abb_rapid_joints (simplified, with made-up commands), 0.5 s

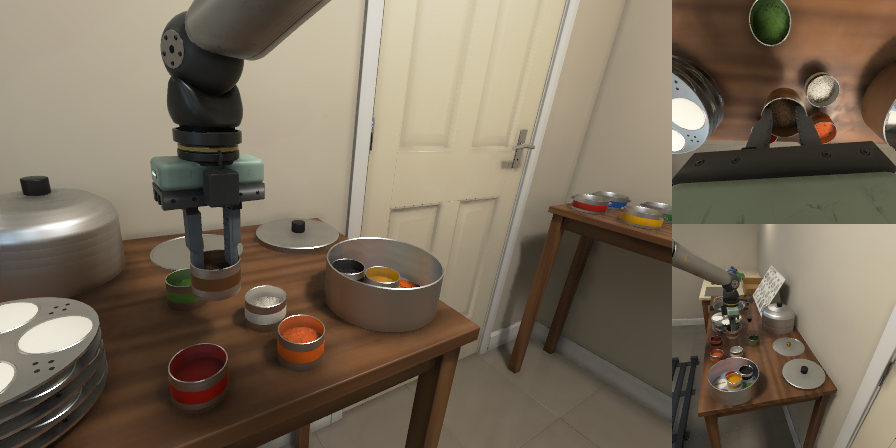R joints -35 26 -5 94 2 60 23, 491 279 118, 0 0 -100, 12 -99 0, 30. Torso joints 432. Camera 96 353 306, 80 -50 -33, -50 -86 7
MoveAbsJ [-35.3,25.8,-4.7,94.1,2.4,60.1,23.0], v10, fine, tool0;
g_MoveTo 29.9;
Set_torso [432.4];

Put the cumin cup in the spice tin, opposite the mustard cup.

MoveAbsJ [-26.9,15.1,-7.1,106.4,2.1,58.7,12.1], v300, fine, tool0;
g_MoveTo 32.5;
